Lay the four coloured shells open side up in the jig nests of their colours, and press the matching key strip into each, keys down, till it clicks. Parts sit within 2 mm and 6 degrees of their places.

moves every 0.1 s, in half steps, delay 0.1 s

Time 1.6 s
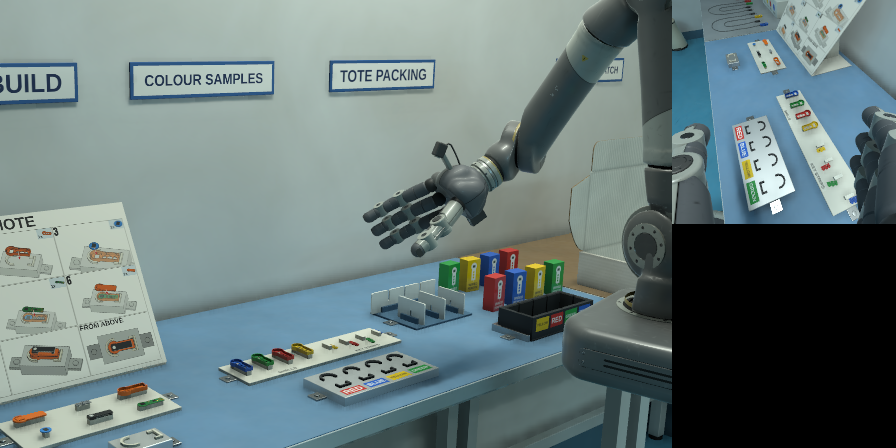C512 R532588645422555471468504595152t500408676i530590678m500590678r470590678e623479606

hold
Ri500503499r500503499
Ri500513494r500513494
Ri500520490r500520490
Ri500528483r500528483
Ri500522485r500522485
Ri500512491r500512491
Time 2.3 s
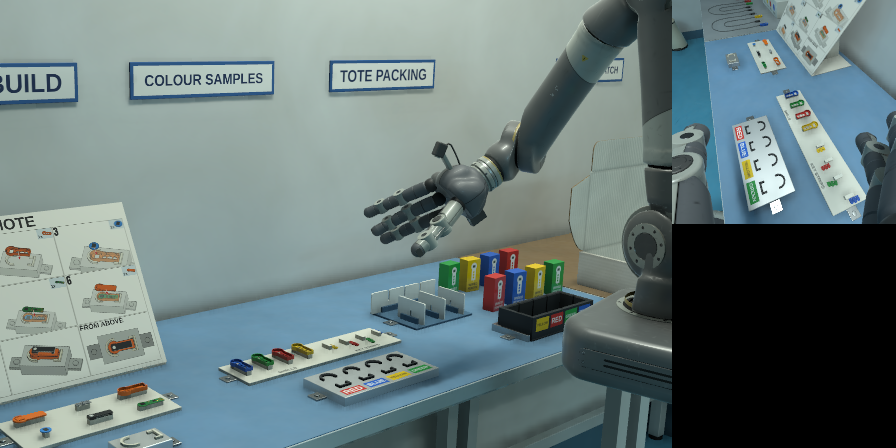C512 R532588645422555471468504595152t500407676i530615665m500590678r470615665e623479606

Ri500506494r500506494
hold
Rt500501500m500499500
R494500500504494499500t500509500m500491500
R485500500511486497500t500512500m500488500
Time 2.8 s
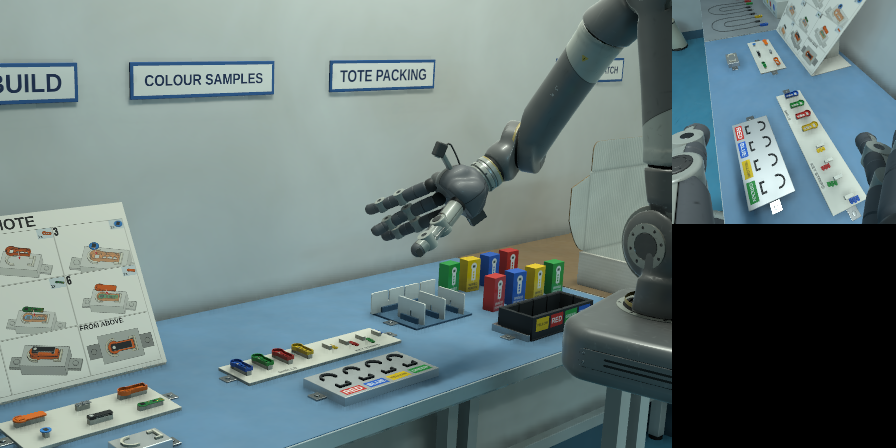C512 R532588645422555470466503594152t500410676i530619662m500587679r470619662e622479607

R475500499522476496500t500511500m500489500
R467498498533466496500t500509499m500490499
R463498499540460494500t500508499m500489499
R463500499544462493500t500507500m500489500
R466500496545464495500t500506500m500488500
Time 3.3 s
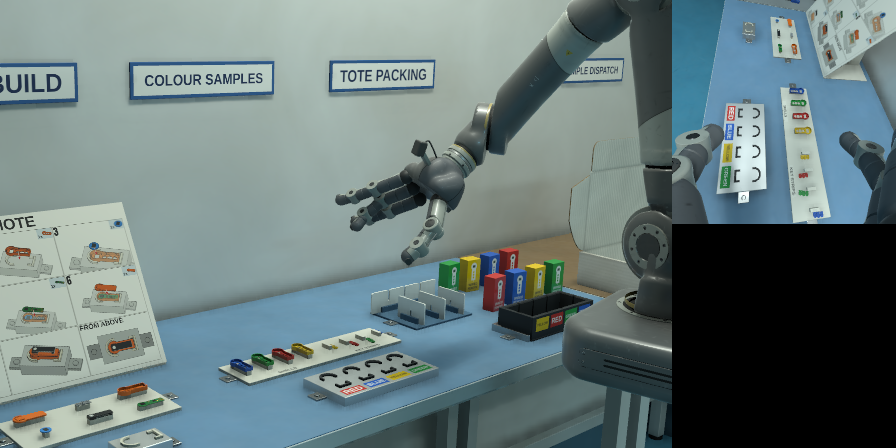C512 R523588645436569467438478576120t500425676i530619662m500568678r470619662e619480608

R466500496547464498500t500507500m500488500
R466502496549464498500t500508500m500488500
R468504496549466498500t500508500m500488500
R470504495549466498500t500509500m500488499
R470506497547464498500t500509500m500488494
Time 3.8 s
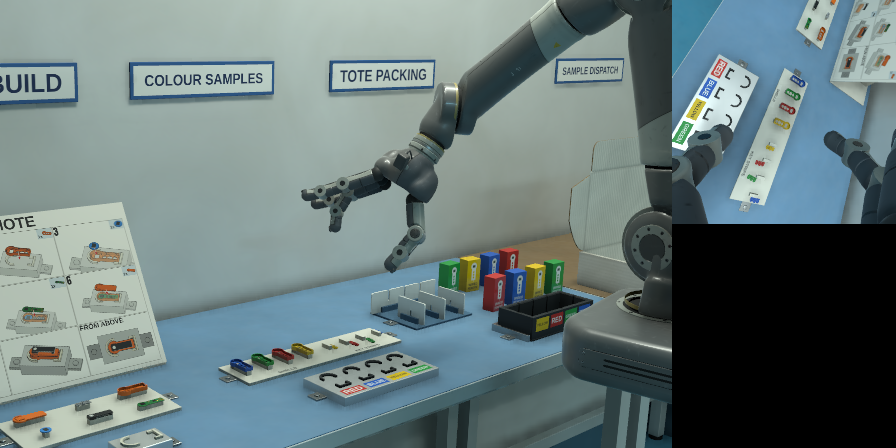C512 R515589644446582480419455538096t500434676i530619662m500552678r470619662e618480606

R466510496546464500500t500509500m500488488
R466512496546464500500t500510500m500487484
R466514494546462500500t500510500m500489488
R462518494544460499500t500510499m500490494
R455528496539458495500t500511492m500491498
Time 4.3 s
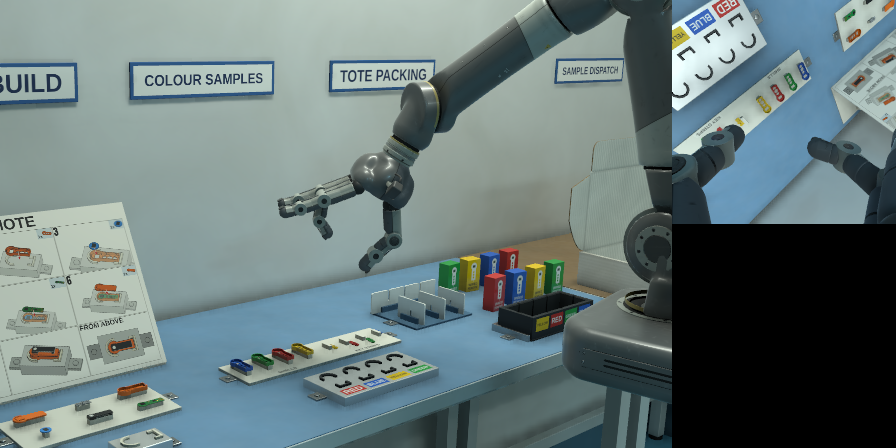C512 R505593643450587499414451485063t500447676i530619662m500532661r470619662e615480605

R449538497535456490500t500512487m500488499
R444552497523458480500t500512483m500494499
R440566496511464470500t500512488m500495500
R442578499503472463500t500509493m500497500
R452584500500482460500t500507498m500497500
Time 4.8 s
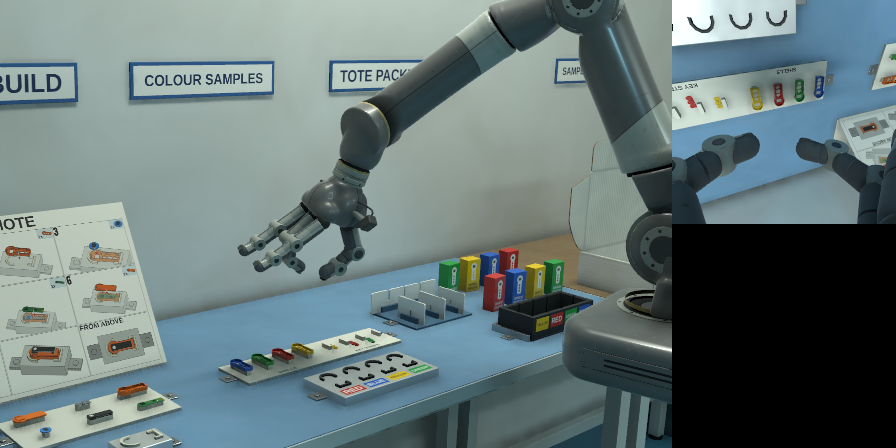C512 R490607642467595501422474443033t500466659i530619662m500521660r470619662e595487613

R461584498497490461500t500505500
R470582497499492468500t500505501
R477580499503492478500t500507500
R488562498502494486500t500506500
R494540500502496492500t500505500
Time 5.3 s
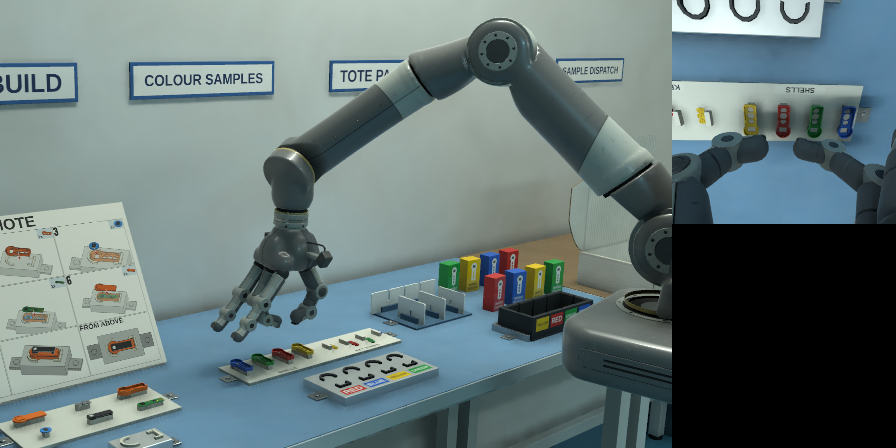C512 R482630642498600499424498435022t500474658i530619662m500519660r470619662e566507620

R497520501t500500499m500499500
Rt500500499i500504497m500498499r500504497
R501500498500500500500i500506495m500499500r500506495
Rt500501500i500503497m500499500r500503497
R500500500i500499500m500499500r500499500
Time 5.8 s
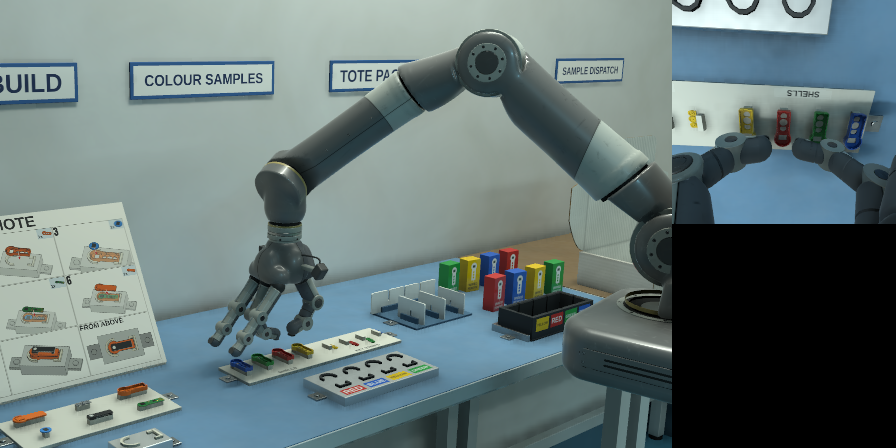C512 R482634642500600500425500434018t500476657i530623659m500518660r470623659e562512620

Ri500502498m500501500r500502498
Rt500502500
hold
hold
R501506498
R501516498
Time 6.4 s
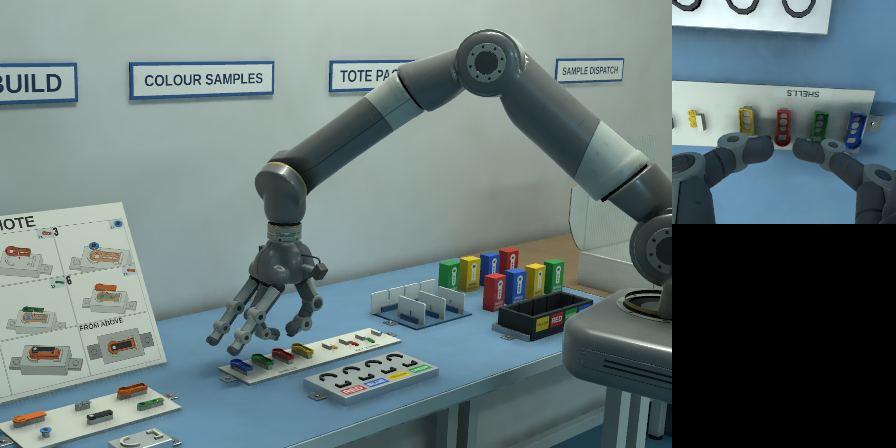C512 R482634642500600500425500434017t500478657i530625657m500519660r470625657e562512620

R501526498
R501532498
R500528500
R500518500
R500508500
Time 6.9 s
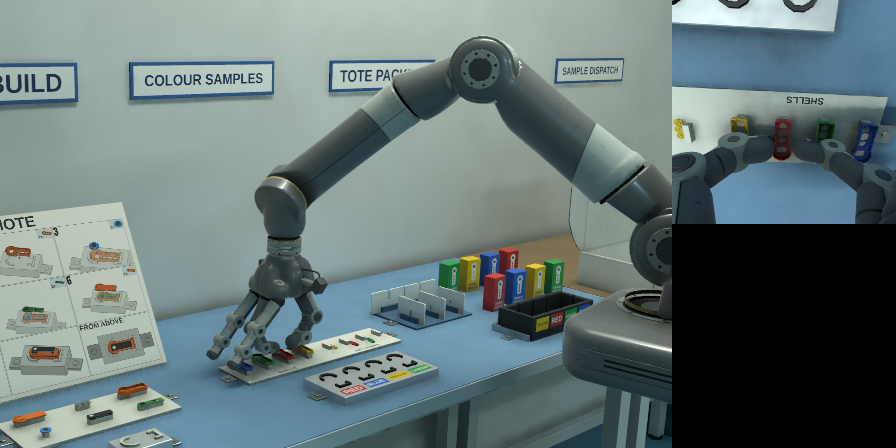C512 R482641641500600500425500434017t500478657i530625657m500519660r470625657e560515621

hold
hold
R502500501t500505500m500495500
hold
hold
Rt500504500m500495500
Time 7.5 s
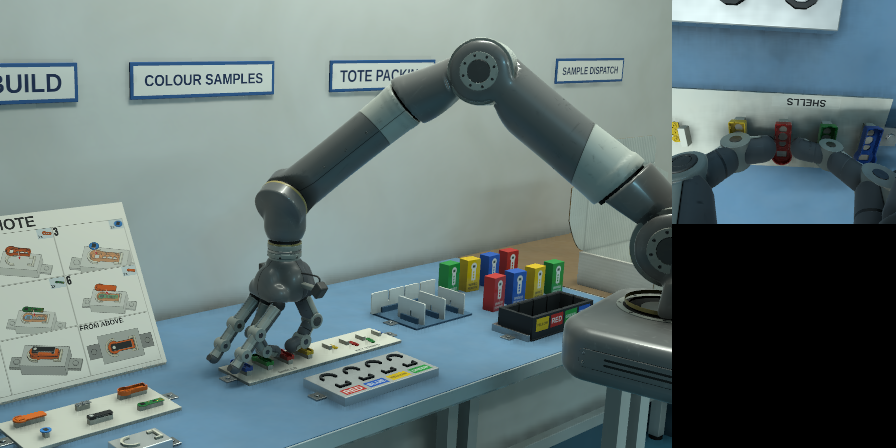C512 R482642641500600500425500434011t500481657i530625657m500516660r470625657e560515621

Rt500499500i500499501m500499500r500499501
Ri500495504m500498499r500495504
Ri500494505r500494505
Rt500502499i500494505m500498499r500494505
Ri500495504r500495504
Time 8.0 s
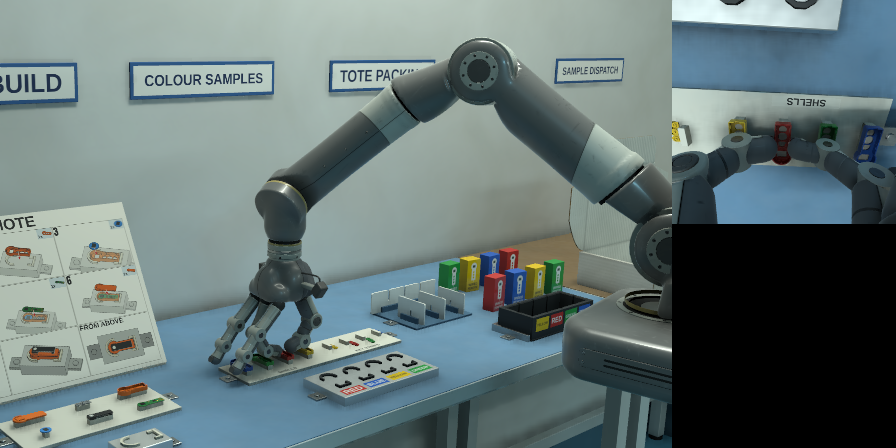C512 R482642641500600500425500434009t500481658i530620661m500514660r470620661e560515621

hold
hold
R500488500r500498501
R504474495i500499501
R517466480
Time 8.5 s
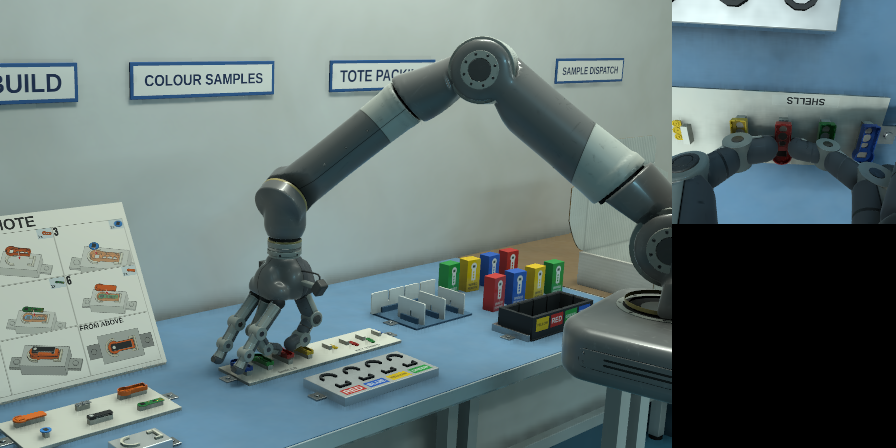C512 R482640641500600500425500434009t500482658i530617664m500514660r470615664e560515621

R531468461
R545478443
R555490431
R560498429
R560502429
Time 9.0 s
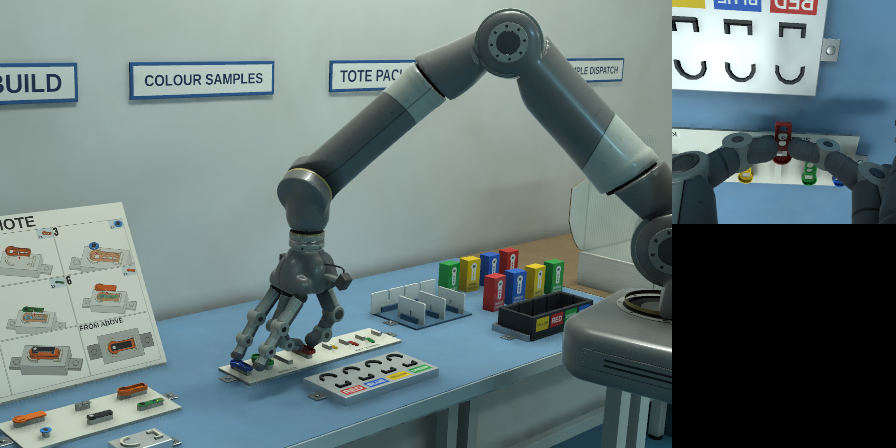C512 R495634625499600500425500434009t500482658i530616664m500514660r470615664e570502612

R554506435
R542510446
R528516465
R517518480
R507512492
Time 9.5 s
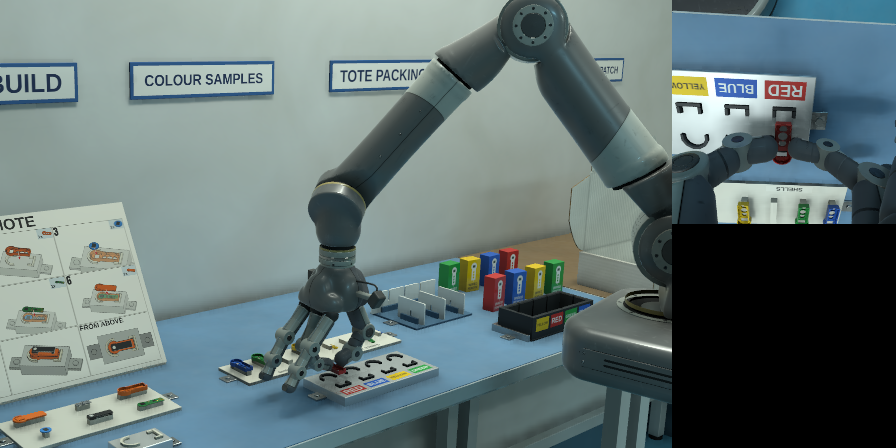C512 R505638613500600500425500434009t500482658i530616664m500514660r470615664e574498607

hold
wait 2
R500504500
R500510500498500499500
R500512500
R500512500
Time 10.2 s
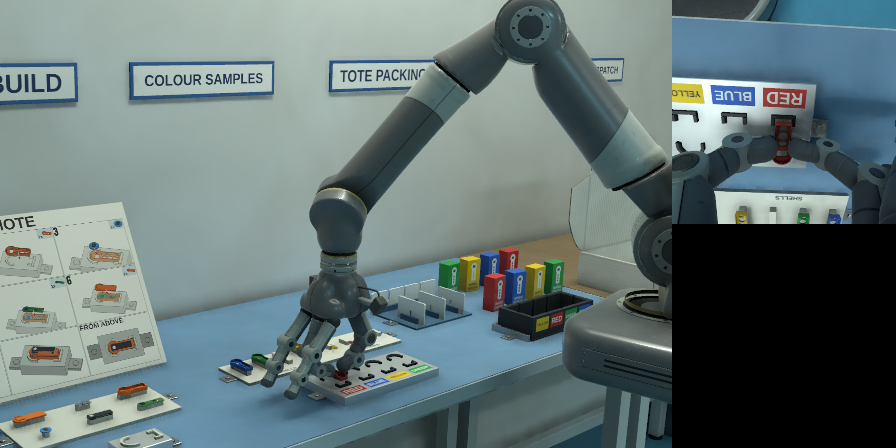C512 R505640612500600499425500434009t500482658i530616664m500514660r470615664e573499608

R500508500
R502504501m500499500
Rt500501500
R500502500t500499500m500501500
Rt500497500m500502500
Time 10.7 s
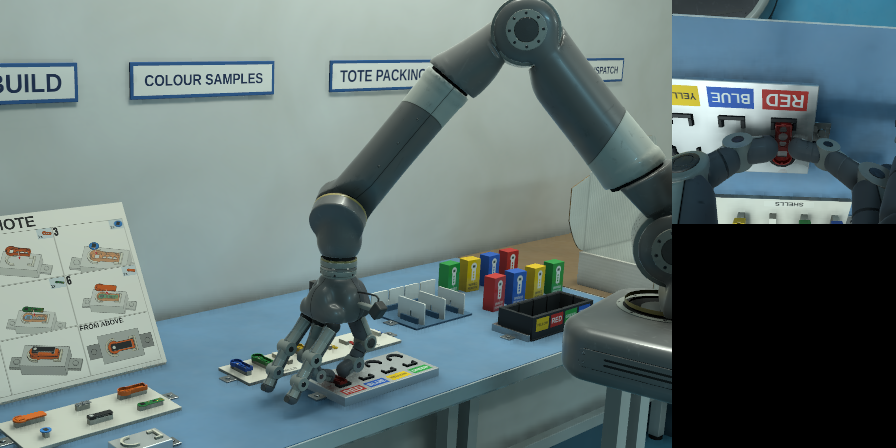C512 R505641612500600499425500434009t500482658i530616664m500514660r470615664e572499608

Rt500496500m500504500
Rt500498500i500503497m500504500r500504498
Ri500506495r500506495
Ri500507494r500507495
Ri500506495r500504496
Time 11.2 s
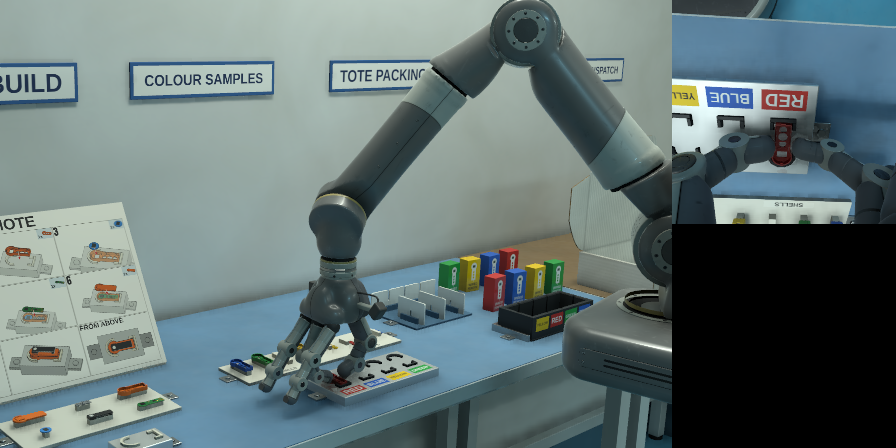C512 R505641612500600499425500434016t500479658i530619661m500518660r470620661e572499608

Rr500503497
Rr500505496
Ri500501499r500503497
Ri500501499
R500498500r500505496
R500486500r500503497
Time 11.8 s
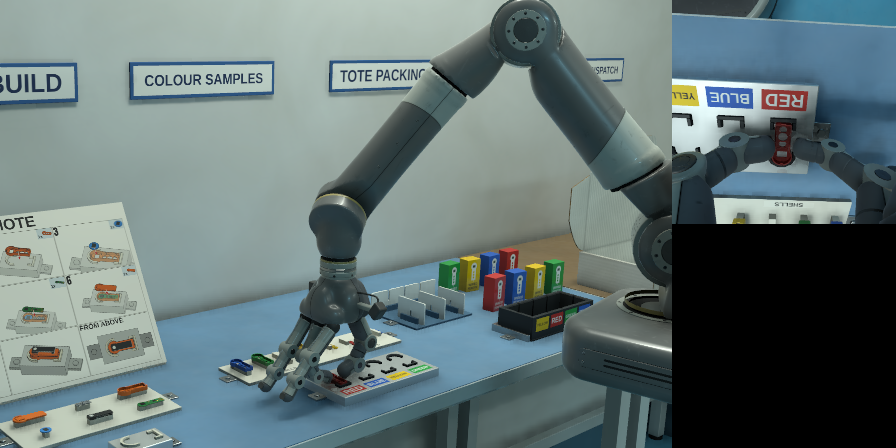C512 R505641612500600499425500434016t500479658i530624657m500519660r470619662e572499608

R493472502
R472468510r500505496
R445470521r500505496e483514501
R420482527
R406492531r500504497
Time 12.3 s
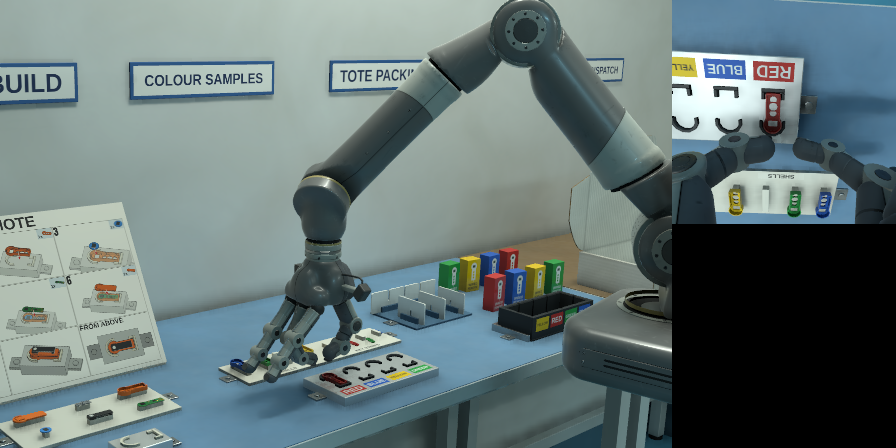C512 R494634616500600499425500434016t500479658i530624657m500519660r470623659e569502608

R401498536
R403502535502500501500
R413506529
R428510523
R448514517
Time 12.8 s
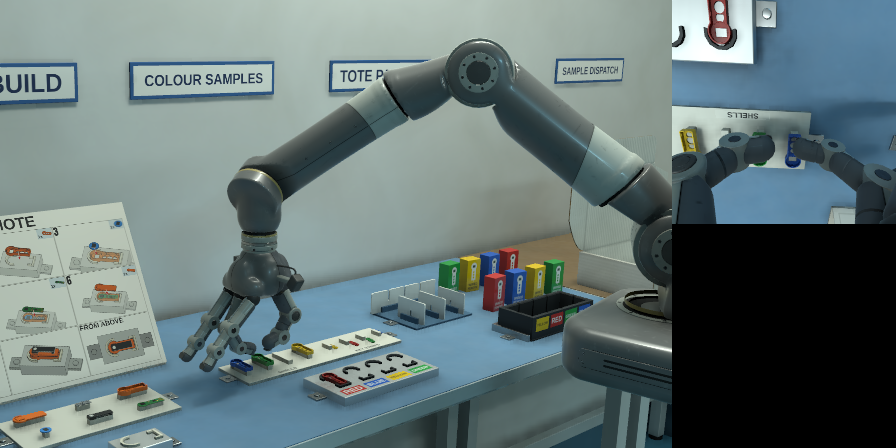C512 R471634624501600500425501434016t500479658i530624657m500519660r470624658e557515612

R469516511
R486510504
hold
hold
hold
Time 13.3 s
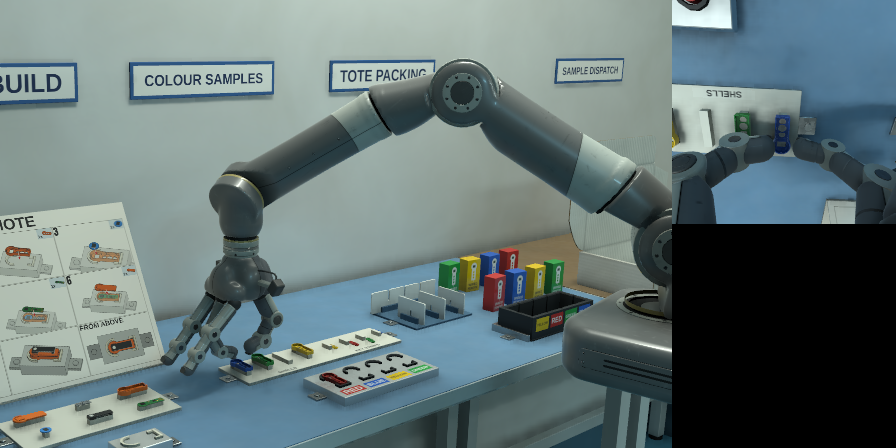C512 R465637626501600500425500434016t500479658i530624657m500519660r470624658e551523613

hold
R500508500
R499516502501498503500
R499520502
R502516501
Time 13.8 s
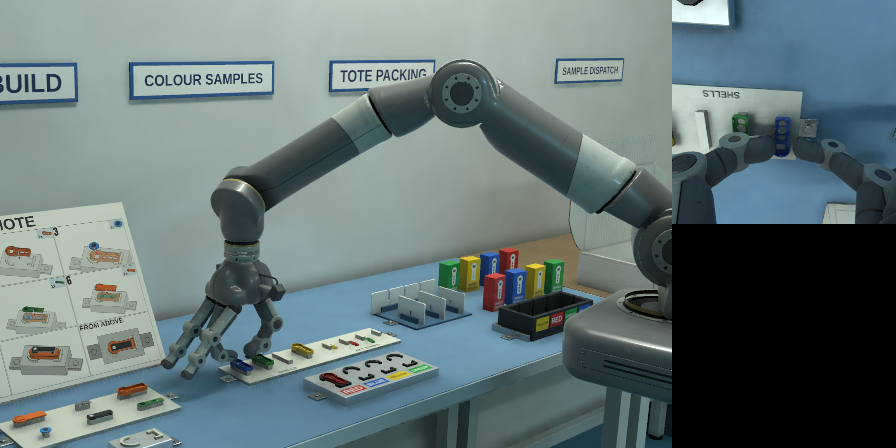C512 R465639626500600501426500433016t500479658i530624657m500519660r470624658e551523613

R502512501
R500508500
hold
hold
Rt500504500m500496500
Rt500505500m500495500
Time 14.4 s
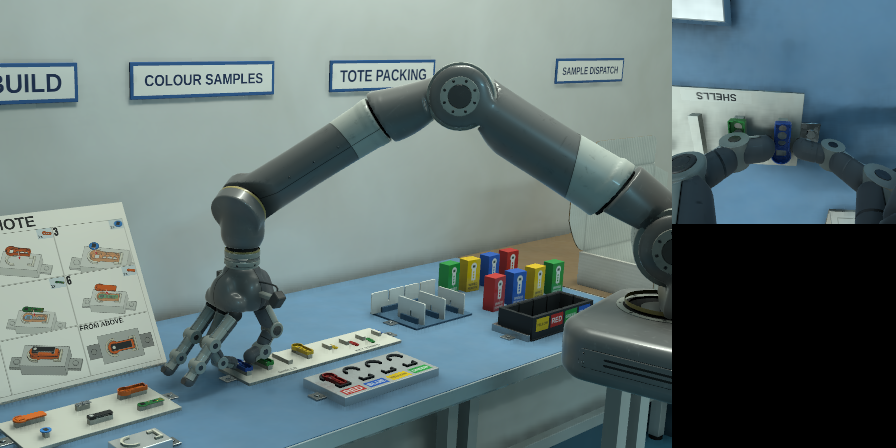C512 R465642626499600501426500433016t500479658i530624657m500519660r470624658e551524613

Rm500495500
Rt500504500m500495500
Rt500500499i500499501m500498499r500500499
Ri500496503r500498501
Ri500495504r500498502
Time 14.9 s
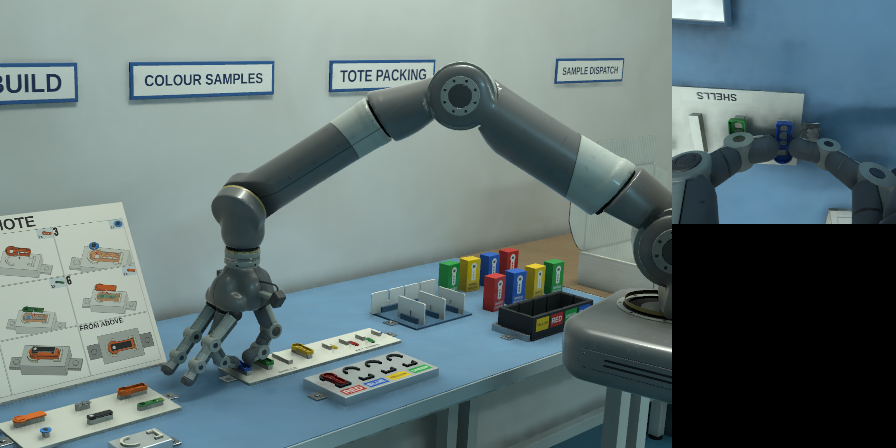C512 R465642626499600501426500433009t500483659i530624657m500515661r470623658e551524613

Ri500495504
Rr500501499
Rt500501500i500497503
hold
R500498500i500497503r500498501
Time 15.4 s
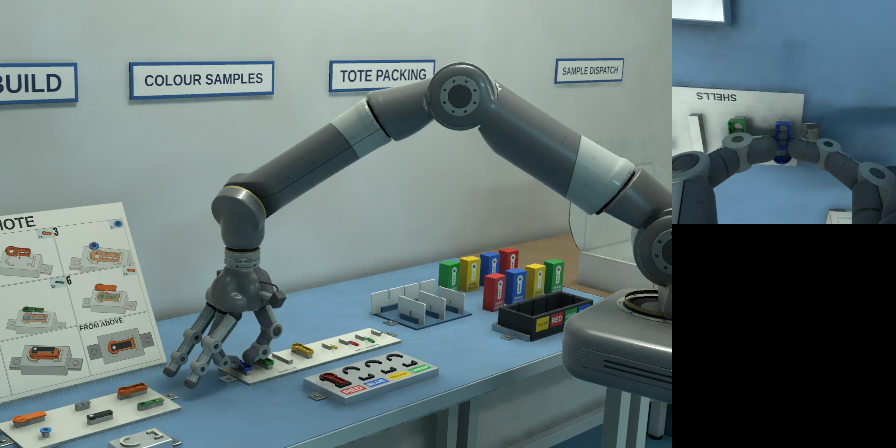C512 R465642626499600501426500433009t500482658i530618662m500514660r470619662e551524613

R502488501
R509476499t500502499r500497502
R528468496
R552468495
R575478494i500500499r500499501
